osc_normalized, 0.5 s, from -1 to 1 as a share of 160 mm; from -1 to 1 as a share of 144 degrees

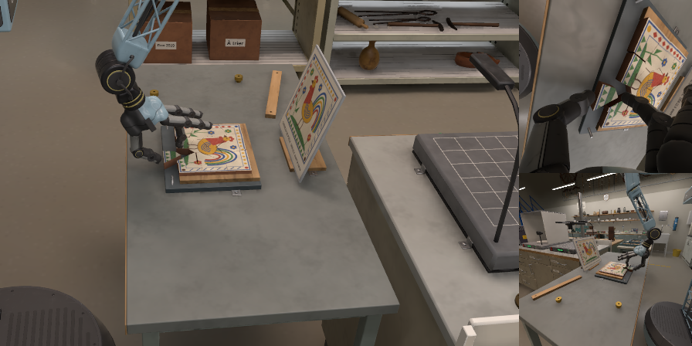R 468 154 55, 42 12 -90, 86 26 44, 46, tips 0 -30 176, 30 126 155, 0 39 178, -30 126 155. Base. Camera 350 -1277 1013, 21 79 -58, 98 -21 7

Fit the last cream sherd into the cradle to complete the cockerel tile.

[0.123, 0.032, -0.002, 0.000, 0.000, 0.000, 0.40, 0.000, 0.000, 0.000, 0.000, 0.000, 0.000, 0.000, 0.000, 0.000, 0.000, 0.000, 0.000, 0.000, 0.000, 0.000]
